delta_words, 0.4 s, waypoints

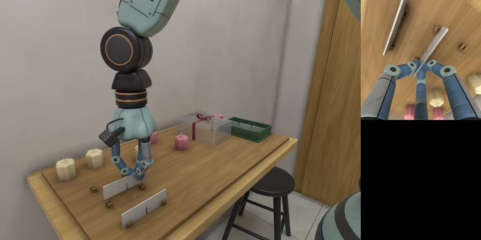R -96 247 404, -1 100 1, -71 -1 70, 0, tips 0 -9 147, 6 5 146, -6 4 146. Base. Camera 1086, 0 30 95, 100 0 0

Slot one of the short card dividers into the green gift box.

R right 52 up 42 away 63 tipnear 1 tipleft 1t500512494i488491491m513491491 B500500500
